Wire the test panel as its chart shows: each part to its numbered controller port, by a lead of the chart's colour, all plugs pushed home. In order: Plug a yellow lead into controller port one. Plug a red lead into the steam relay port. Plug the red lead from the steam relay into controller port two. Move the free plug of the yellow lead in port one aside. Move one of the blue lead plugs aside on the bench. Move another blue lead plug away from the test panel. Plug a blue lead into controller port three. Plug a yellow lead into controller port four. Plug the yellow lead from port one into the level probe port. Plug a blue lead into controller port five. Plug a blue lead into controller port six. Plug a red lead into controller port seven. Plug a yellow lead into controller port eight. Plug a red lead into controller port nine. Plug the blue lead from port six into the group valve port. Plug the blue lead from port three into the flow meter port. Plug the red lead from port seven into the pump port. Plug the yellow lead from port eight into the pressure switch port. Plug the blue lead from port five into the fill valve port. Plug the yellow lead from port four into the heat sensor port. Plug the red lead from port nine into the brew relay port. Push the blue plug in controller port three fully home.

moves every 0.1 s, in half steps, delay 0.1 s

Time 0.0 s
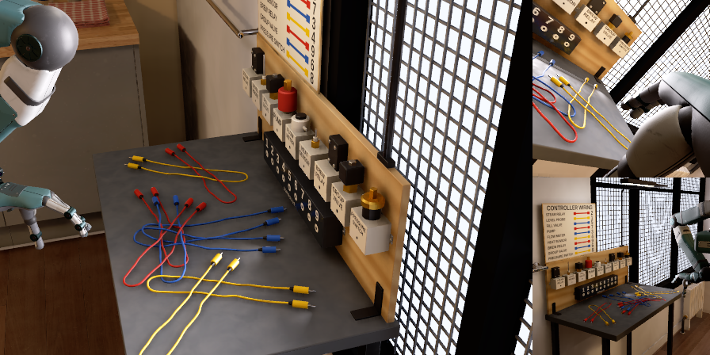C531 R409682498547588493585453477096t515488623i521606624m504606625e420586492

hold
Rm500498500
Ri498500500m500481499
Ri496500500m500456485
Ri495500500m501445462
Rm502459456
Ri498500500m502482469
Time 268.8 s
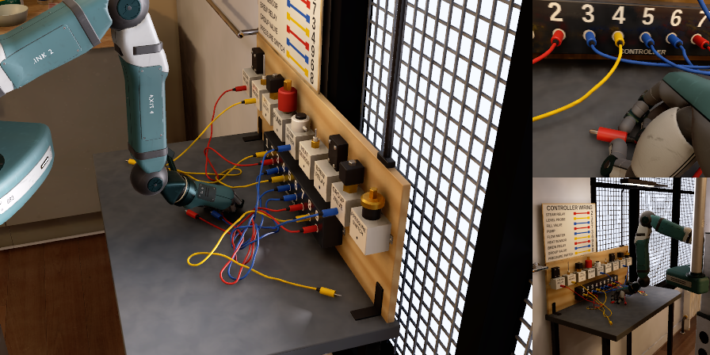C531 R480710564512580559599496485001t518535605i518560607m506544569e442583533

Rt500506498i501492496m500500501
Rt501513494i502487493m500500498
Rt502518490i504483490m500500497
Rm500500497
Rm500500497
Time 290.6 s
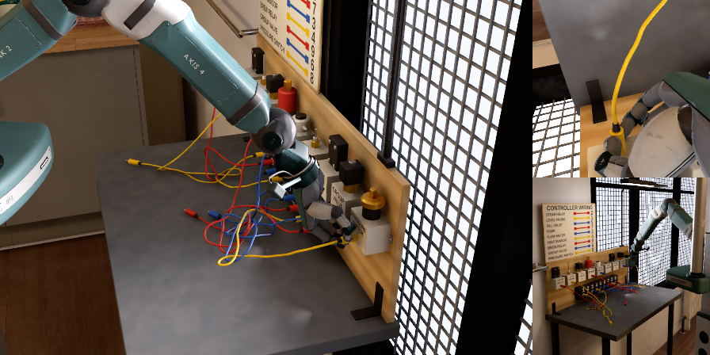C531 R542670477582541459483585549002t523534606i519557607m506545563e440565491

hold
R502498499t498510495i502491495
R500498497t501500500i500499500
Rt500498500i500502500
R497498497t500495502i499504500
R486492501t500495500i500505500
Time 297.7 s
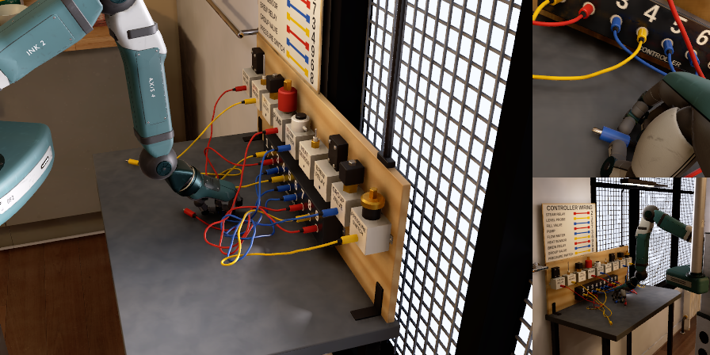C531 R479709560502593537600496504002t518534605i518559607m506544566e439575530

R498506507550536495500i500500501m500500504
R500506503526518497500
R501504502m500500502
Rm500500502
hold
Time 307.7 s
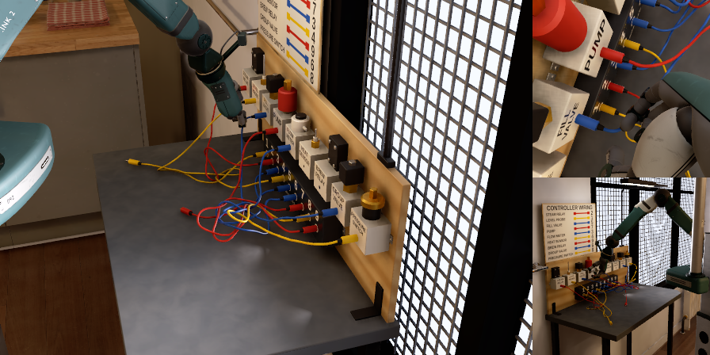C531 R488661599523555580524577441010t517529606i517566608m506543571e416553531

R404508509477420469500
R407514516476416468500
R412520523478416467500
R415524526476416465500
R415526529478414464500
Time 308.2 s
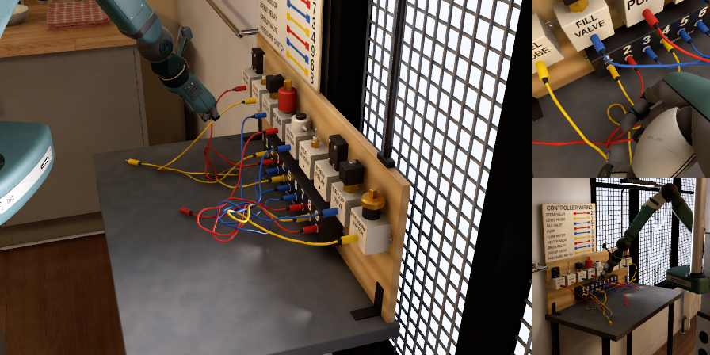C531 R463664601484569571578552466010t517529606i518565608m506543574e407547530

R413526530478412461500
R413526530478412461500
R413530530480414460500
R414536531480414460500
R417546534480414457500
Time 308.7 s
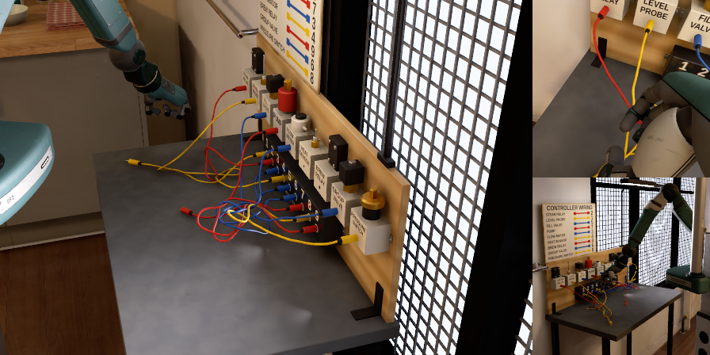C531 R442671606471589536594520529010t517529606i518565608m506543574e402548535

R423558535482416456500
R431574533486422457500
R443584531488432463500
R461590525491454474500
R479588515496474485500
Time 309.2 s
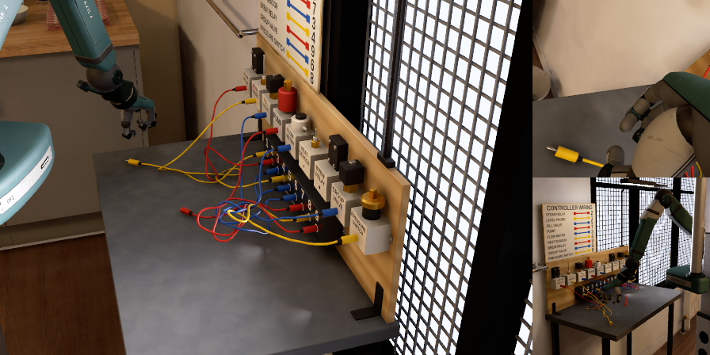C531 R425688612492599507556499583010t517529606i518565608m506543574e400556549

R492574506499490493500
R500554503
R500528500
hold
R500500500
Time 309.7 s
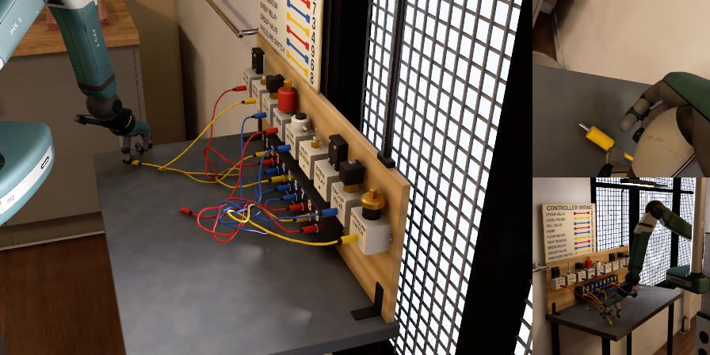C531 R423704614498600504545497589010t517529606i518565608m506543574e403569559

hold
R500502500
R498510501503504503500
R500522503504508505500
R500528503502506506500
R500528503
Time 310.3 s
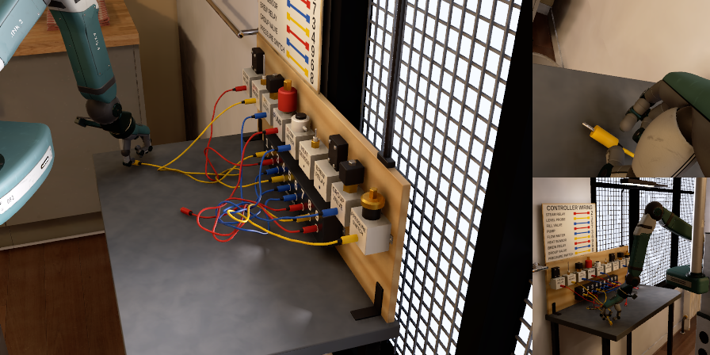C531 R423706614497600506548496588010t517529606i518565608m506543574e403571560

R500518500
hold
Rt501500501
R500502500500500500500
Rt500504501i500496500
R500504500t501506498i501493497m500500499
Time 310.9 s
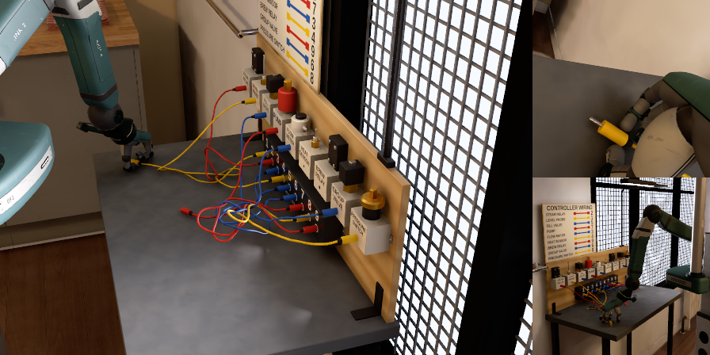C531 R423710614496600506549497587010t517529606i518565608m506543574e404574562

Rt502514494i503487493m500500497
R500504500t502519490i503483490
R498502501503504503500t501513494i502489495m500500497
R488500505514524517500t501511496m500500497
R479502509527546532500t501508496i499491496m500500497
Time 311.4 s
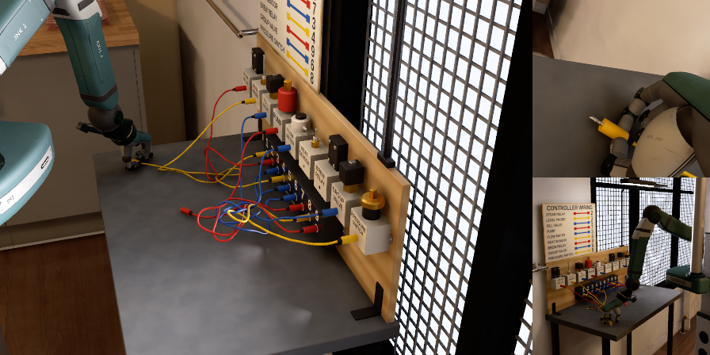C531 R423710615494600508551496586000t518537604i520559606m507543570e404574562

R476502512536554540500t501505498i500493497m500500497
R479504509540552539500t501502499i500496498m500500497
R481506508545546536500t500501500i500498499m500500497
R484506506544538531500t500499500i500499500m500500497
R490506503529522520500t500498501i500500501m500501498
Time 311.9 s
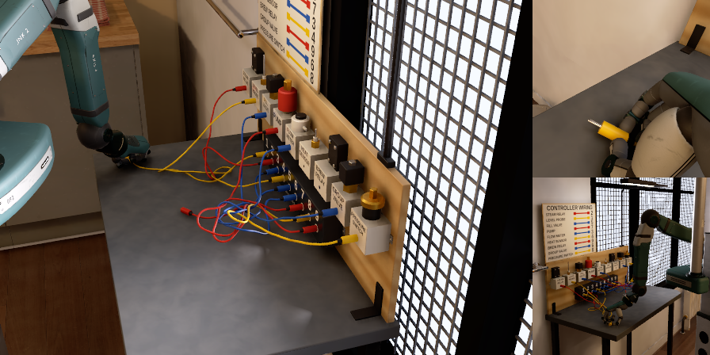C531 R417710619474585546583496555000t518536604i518559606m507543566e404579565

Rt500498501
R497504500504502502500t500497502i500501500m500501501
Rt500498502i500499500m500500503
R499504498500500500500t500500501m500500504
Rt500502500i501497499
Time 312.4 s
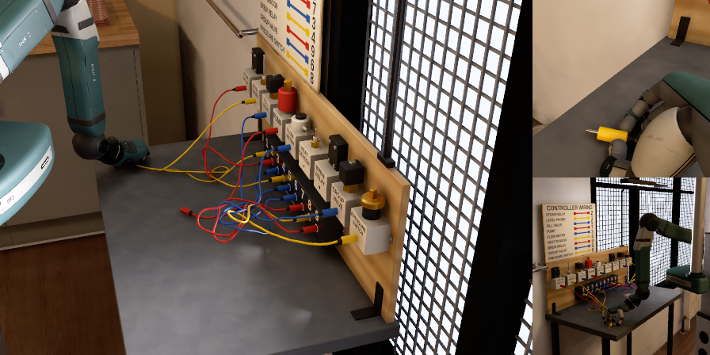C531 R416710619472578556587496549002t518535605i518560607m507544566e404584568

Rt500503500i501496499m500500499
hold
R500504500t500508497i501491496
Rt501515493i502485492
Rt501518491i503483490m500501498
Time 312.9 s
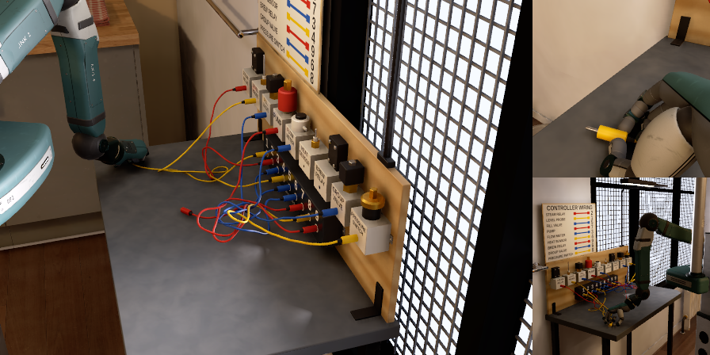C531 R416710619472579555587496549000t519536605i519558607m507544566e404584567

Rt501518490
Rm500501498
Ri503483489
Rm500500499
hold
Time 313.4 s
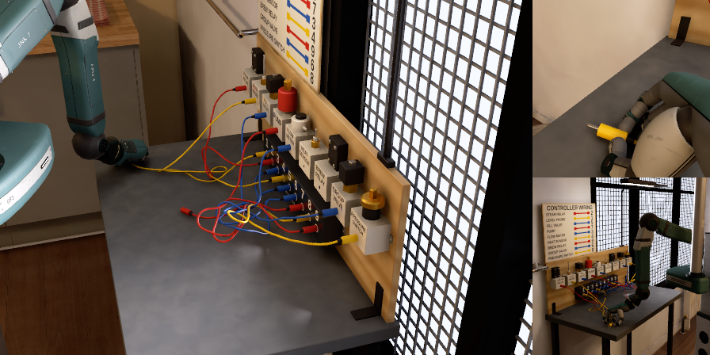C531 R415710619472579555587496549000t519537605i518558607m507545563e404583567

R500500500
R499496498
R497488497
R496478495
R493472495
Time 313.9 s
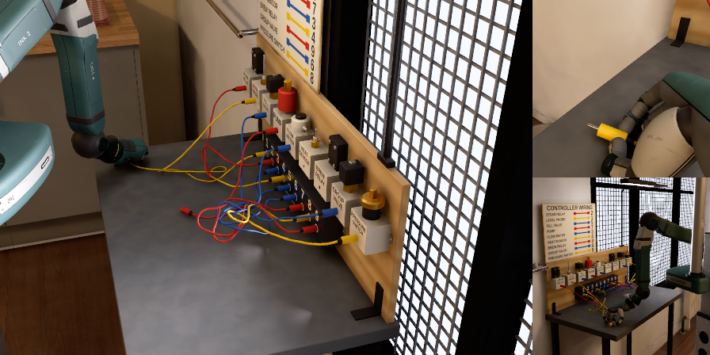C531 R415708619472579555587496549000t518537605i518558607m507545563e403582567

R491470492500498500500
R493478495
hold
hold
R500500500
R500498500
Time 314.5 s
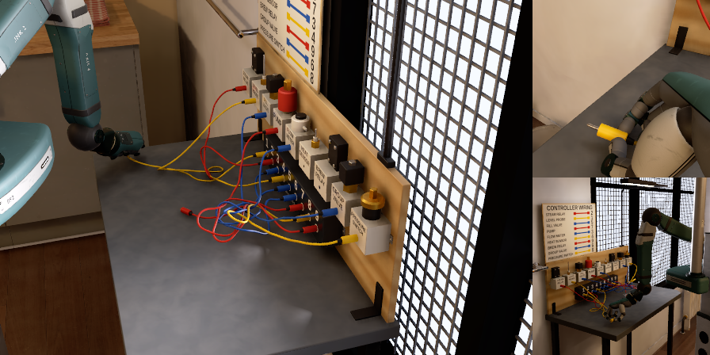C531 R414703618472579555587496550000t518537605i518558607m507545563e402577565

R506480498498504504500
R516458497498508510500
R525430495497514513500
R531410493496518517500
R538398492495522519500
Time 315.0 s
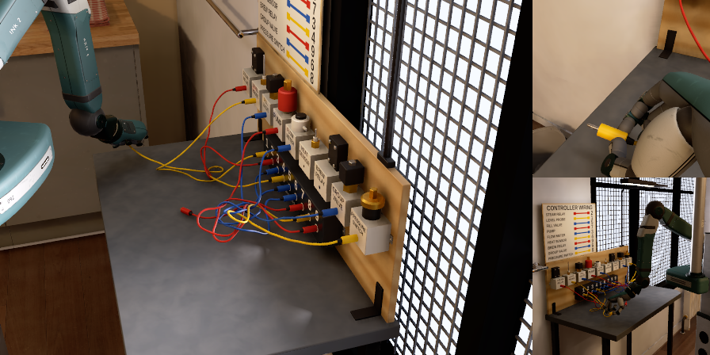C531 R417693617471578556590503543000t518537605i518558607m507545563e402569560

R542396489495524519500
R552402481495526519500
R561412473495530519500
R570426463495532519500
R580438455495534519500
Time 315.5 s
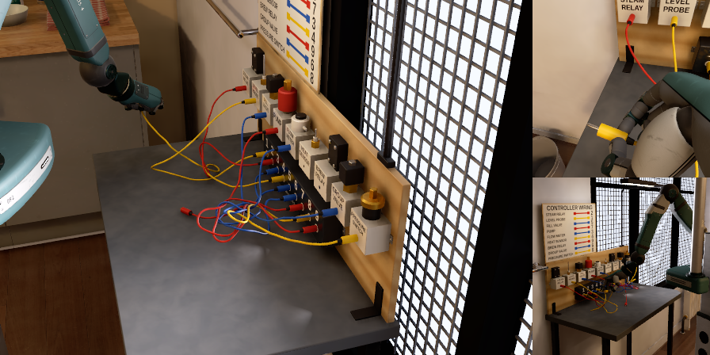C531 R430669613471575560596521521000t518537605i518558607m507545563e398549539

R585446449497536518500
R589452445497538518500
R590456442498538517500
R590458442498538517500
R589462438498538517500
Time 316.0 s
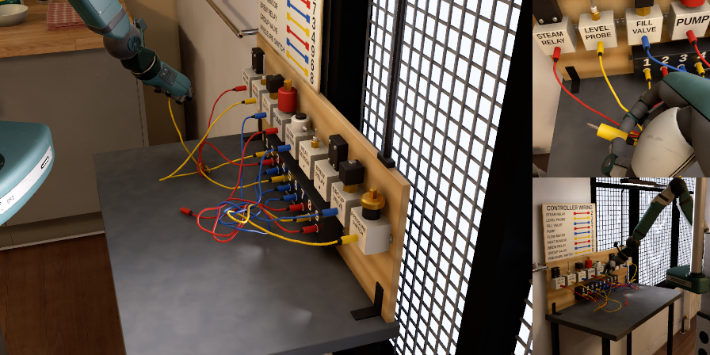C531 R451655601479572566592537489000t518537605i518558607m507545563e398541525

R586468432498538517500
R582478420500538516500
R574488411499540514500
R568498403500540513500
R560508399500540513500
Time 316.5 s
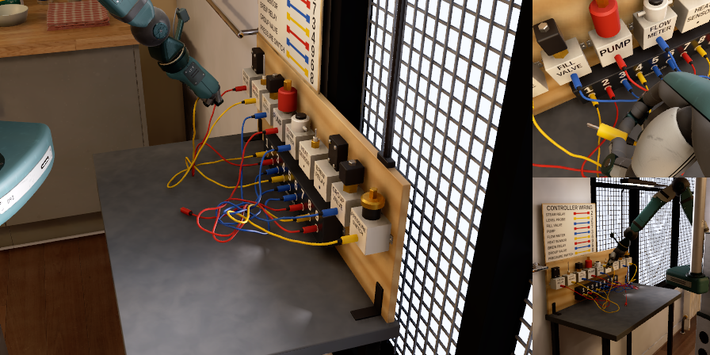C531 R471649583493570571577549459000t518537605i518558607m507545563e400539517

R556512395500540513500
R553514394500540513500
R554516396500540513500
R554518396503540513500
R557526399502540512500
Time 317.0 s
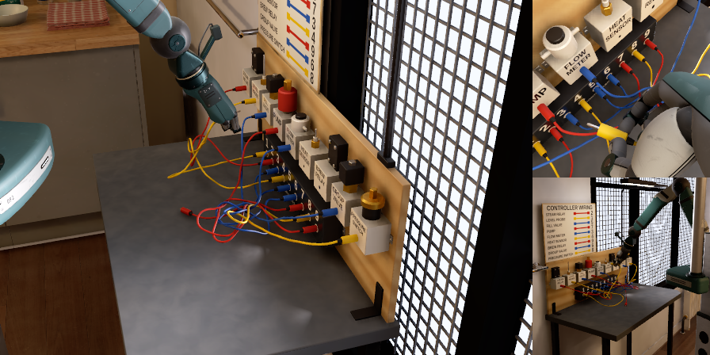C531 R485652558509570571552557437000t518537605i518558607m507545563e404539511

R561536404502538512500
R566552417502534512500
R569566433502530509500
R570568456501522507500
R568556475501514504500
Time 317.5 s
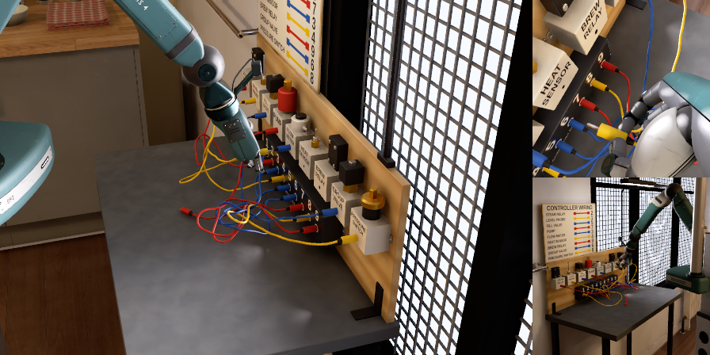C531 R502664539523570568526563426000t518537605i518558607m507545563e417545508

R558538491
R544522500
R524510501
hold
R502500499
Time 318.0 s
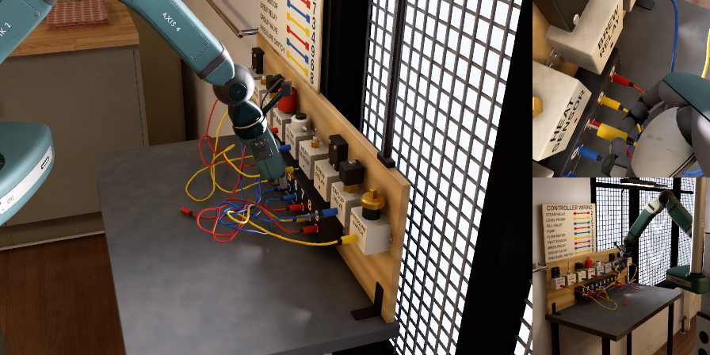C531 R513671538525570567522563425000t518537605i518558607m507545563e429555510

hold
R500500500500502500500
hold
R501498502502502499500
R505496506505504493500
R508496506505506493500
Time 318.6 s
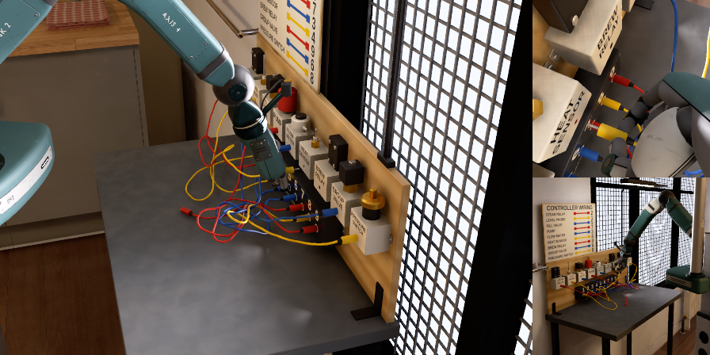C531 R513671538526570567521563426000t518537605i518558607m507545563e429555510

R509498505
R508500504
R510502502
R508500504
R507500502
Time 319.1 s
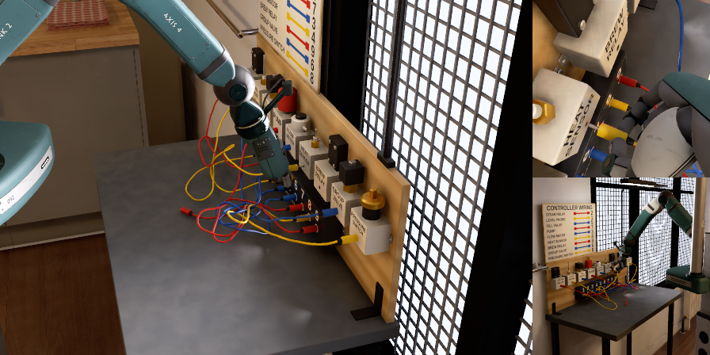C531 R515671540530568567521564426000t518537605i518558607m507545563e430555510

R507500502
R510500502500502500500
R511498504501504502500
R514498504501506504500
R514498504501506507500
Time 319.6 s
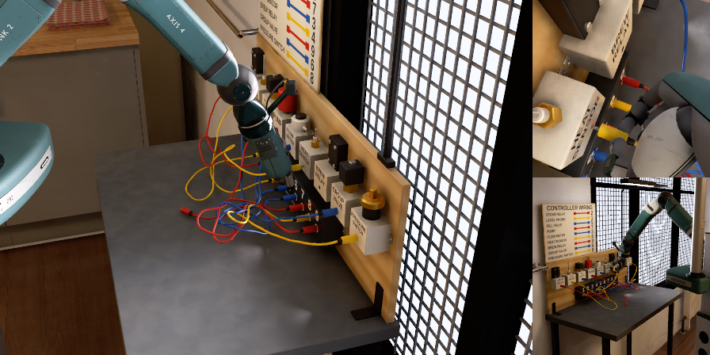C531 R517670540530567567520565426000t518537605i518558607m507545563e431556510

R514496504502506506500
R515498506501504504500
R518500506
R521500506501502502500
R521498506
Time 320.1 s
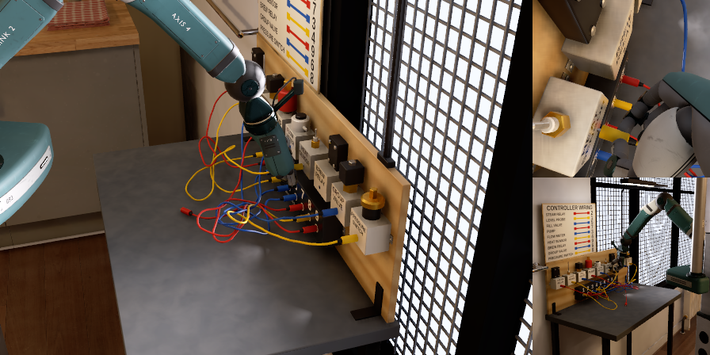C531 R518670541530569566513566426000t516537605i518559607m507545563e432558511

R515500506500500500500
hold
R511498504500496497500
R504500502499492493500
R501500502498492491500
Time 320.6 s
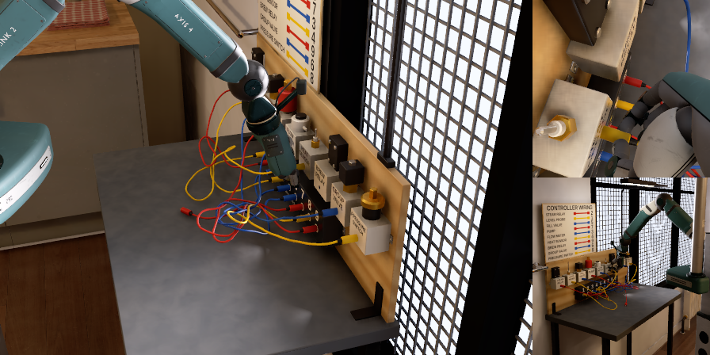C531 R519670541530568566513566426000t515537605i518559607m507545563e433558511

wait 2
R503500500
hold
Rt502509495i502491495
R500500500t499500500i500499500
Rt500498500i500502500
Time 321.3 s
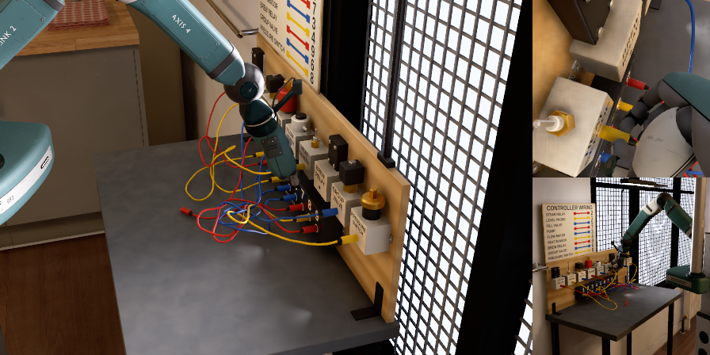C531 R519670541530568567518565426000t516537605i518558607m507545563e432557511

Rt500496502i500504500
R495492497t500494501i499506500m500499503
R485478484500502500500t501493501i499505500m500499507
R470462476497496497500t501496500m500498507
R448454475493484495500m500500506
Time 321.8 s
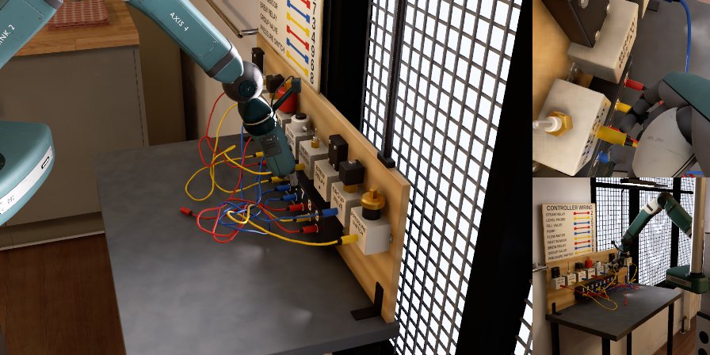C531 R518669540531568567518565426009t516530607i518564608m507544566e430556510

R427460480488468492500m500500505
R407476488480450488500
R402492497475436485500
R405502511470428483500
R414512521469422481500
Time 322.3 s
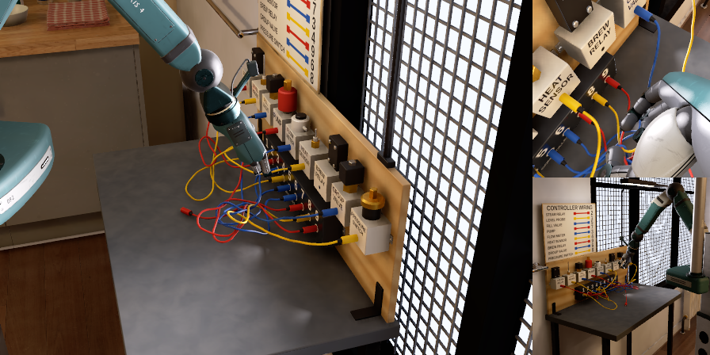C531 R499661535515574566548553430011t517529607i517566607m507543574e415544506

R423522532468418480500
R431530539465414479500
R435534543464412478500
R437538546464412475500
R440542547464412472500
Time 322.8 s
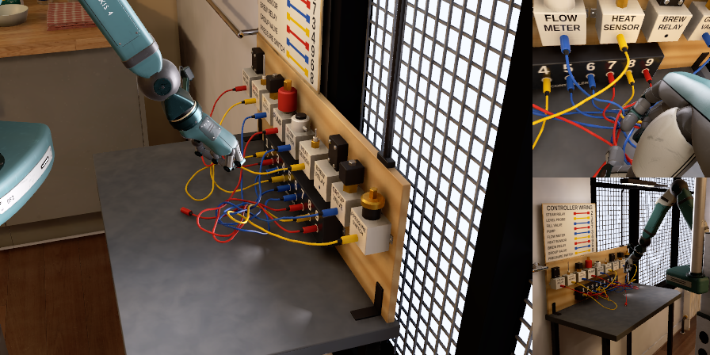C531 R478667541490590542593523472011t517529607i517566607m507543574e409541508

R447552546463414471500
R453562544463414471500
R461574540465420470500
R467582535467428470500
R476588527474444478500
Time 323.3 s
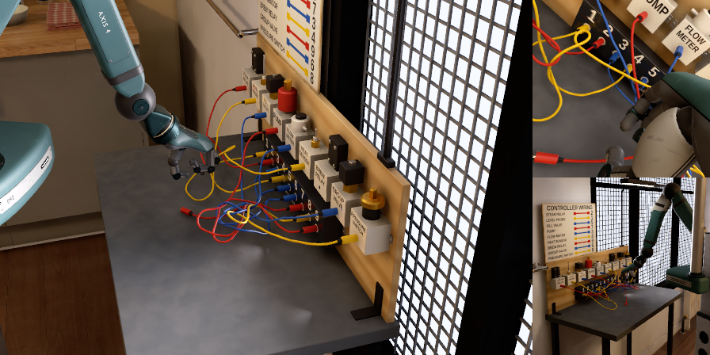C531 R466682549498600504591500542011t517529607i517566607m507543574e416547517

R487586521483464486500
R494578515492482491500
R498560510
R499540506500498500500
hold
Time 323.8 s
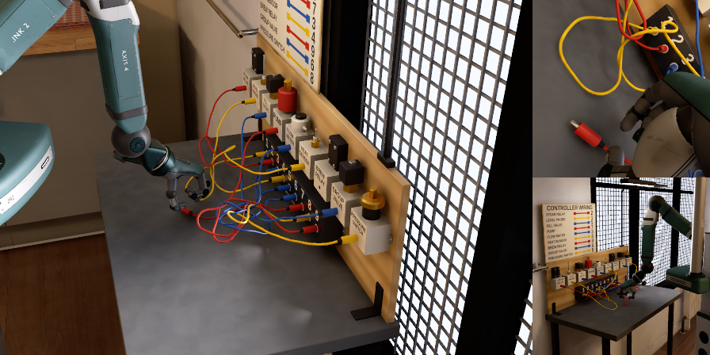C531 R464702553512599492574496567011t517529607i517566607m507543574e429563530

R500504500
hold
hold
R495510504500498500500
R492520509
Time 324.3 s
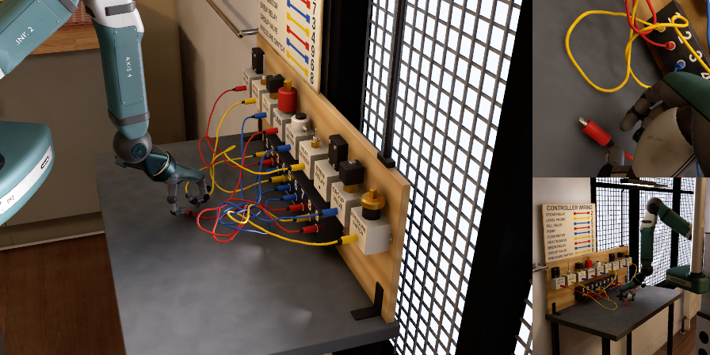C531 R464704553512599492574497567011t517529607i517566607m507543574e431565531

R494526508500498500500
R497522503
R497514500
hold
hold
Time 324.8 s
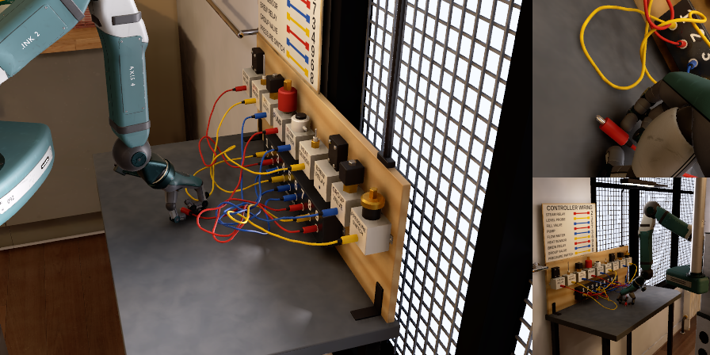C531 R462709555512599492573497568011t517529607i517566607m507543574e433569533

hold
Rt500505499i500495500
R500500500
Rt500502500i500501500
Rt501504498i501497498m500500499
Rt500501500i500498500m500500501
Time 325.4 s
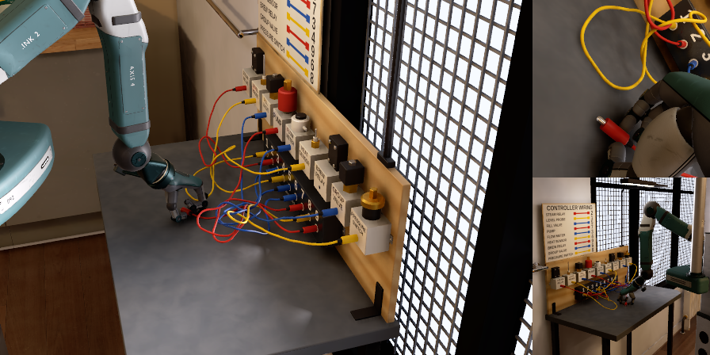C531 R462709555512599492573497568006t517532606i518563607m507543574e433570533

Rt501503498i501494498m500500499
Rt500499501i500499501m499500501
Rt500502499i500498499m500500499
Rt501507497i501494497m500500497
hold
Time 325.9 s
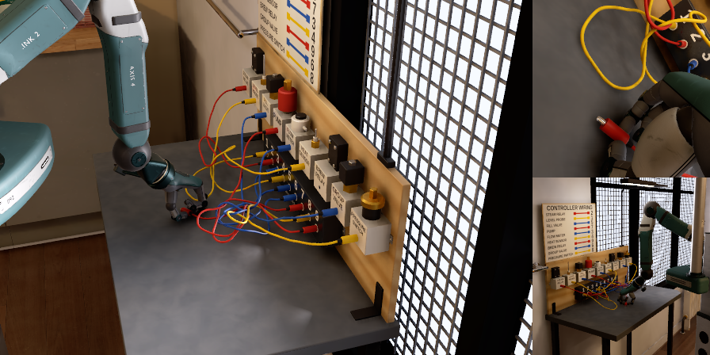C531 R462709555512599492573497568002t518535605i518560607m506543573e433570533

Rt501505498i501495498m500500497
Rt500503499i500497499m500500497
R498500501511514507500t500501500i500498500m500500497
R496500501528542518500i500499500m500500497
R494502502542562525500t500500501m500500497
